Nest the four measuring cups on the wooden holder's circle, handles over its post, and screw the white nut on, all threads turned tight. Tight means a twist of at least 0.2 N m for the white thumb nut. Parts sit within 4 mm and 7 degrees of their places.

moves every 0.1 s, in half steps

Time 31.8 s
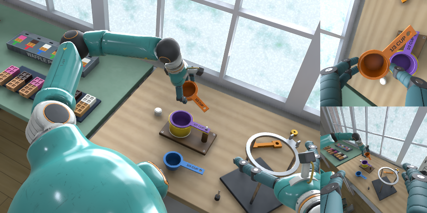C545 R566644359491538592598488515126t500425646i512574647m488574647e597689282 L535710477534590528478537410067t500544646i512460647m488460647e444669480

hold
hold
hold
L498498478490490503500
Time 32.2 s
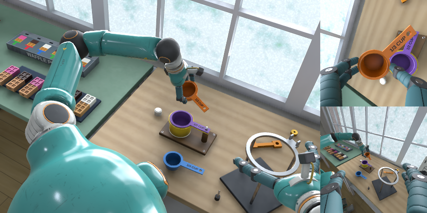C545 R566644359491538592598488515126t500425646i512574647m488574647e597689282 L535710476533590528478536409067t500544646i512460647m488460647e444668479

L495496454481478507500
L496502435473466509500
L496512423468460512500
L495518426467460520500
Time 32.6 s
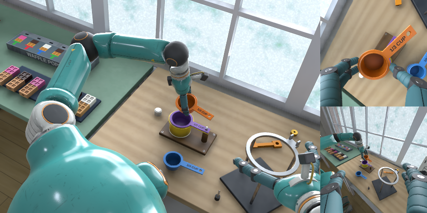C545 R566644358491538592598488515126t500425646i512574647m488574647e597689282 L534711461519597515501515401067t500544646i512460647m488460647e452669479

L497518441469466526500
L499514459474476527500
L501510474483484522500e536494490
L500506488491492512500e519490496
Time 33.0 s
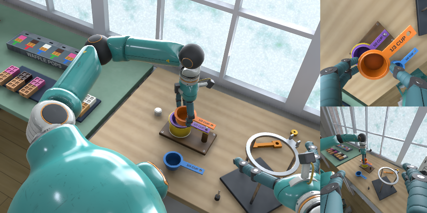C545 R566644358491538592598488515126t500425646i512574647m488574647e597689282 L533714452501600501517501401067t500544646i512460647m488460647e463670477

hold
hold
hold
hold
hold
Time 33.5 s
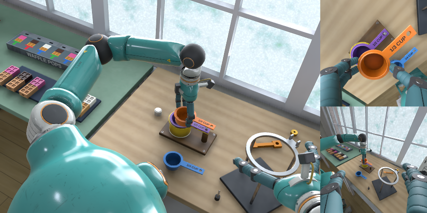C545 R566644358491538592598488515126t500425646i512574647m488574647e597689282 L533714452500600500517500402067t500544646i512460647m488460647e463669477

L498508520501498497500
L493514539
L493514542501498497500
L494512532502498496500
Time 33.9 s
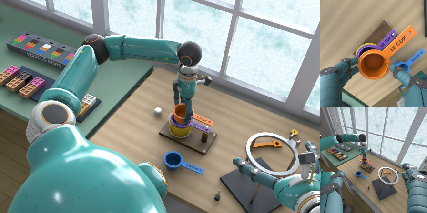C545 R566644358491538592598488515126t500425646i512574647m488574647e597689282 L532717459501600501519500402067t500544646i512460647m488460647e460670478

L497514518
L500518504
L502520499501500502500
L500520500502500503500
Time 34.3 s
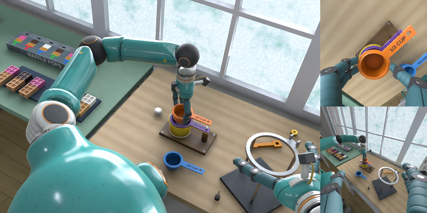C545 R566644358491538592598488515126t500425646i512574647m488574647e597689282 L531720461502600502519501402067t500544646i512460647m488460647e458672478

L500518500502500503500
L500518500
L502516499
L500514500
